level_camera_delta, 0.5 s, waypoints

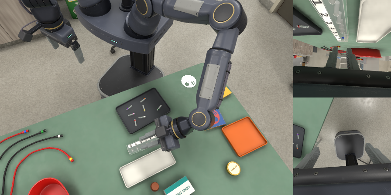R -271 531 460, 0 100 0, -84 0 53, 110. L -2 684 179, -80 57 -18, 22 0 -98, 20. Camera 753, 1 88 47, 100 -1 0

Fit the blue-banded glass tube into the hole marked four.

R500500500500500500500 L500527501500500500500
